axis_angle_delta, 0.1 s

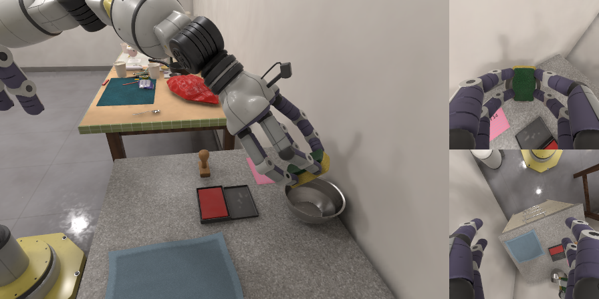R 716 -206 1175, 0 0 -100, -6 100 0, 202, tips 30 -117 235, 29 116 235, -29 116 235, -29 -116 235. L 1195 106 1020, 77 -10 -64, -12 -99 0, 47, tips 29 36 234, 29 -36 234, -29 -36 234, -29 36 234. Camera 1126 -365 1352, -19 80 -57, 97 26 4

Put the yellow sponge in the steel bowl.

right position: 0.0 0.0 0.0
left position: 1.1 -0.1 -2.2; rotation: -0.03 -0.94 0.35 0.4; gripper: 3.2; thumb: 0.0 -0.2 0.0; index: 0.0 0.3 -0.1; middle: 0.0 0.4 -0.1; ring: 0.0 -0.3 -0.1
